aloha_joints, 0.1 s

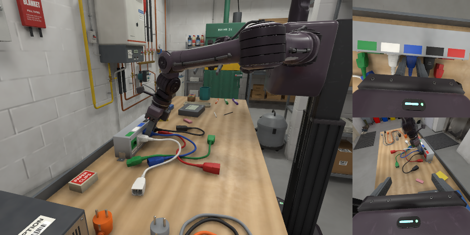R joints 49 57 -31 125 -65 18 -107, 428 -48 247, 11 85 -52, 99 -14 -1, 110. L joints 91 67 -99 97 -63 -13 -58, 564 360 52, 38 3 -92, 6 -100 0, 26. Torso joints 698. Camera 244 988 348, 30 -90 -32, -95 -32 0
[1.592, 1.166, -1.730, 1.698, -1.098, -0.228, -1.016, 0.23, 0.858, 0.997, -0.547, 2.177, -1.133, 0.311, -1.873, 1.00, 0.698]

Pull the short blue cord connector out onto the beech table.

[1.593, 1.186, -1.728, 1.729, -1.102, -0.237, -1.007, 0.00, 0.855, 1.000, -0.544, 2.183, -1.131, 0.312, -1.870, 1.00, 0.698]
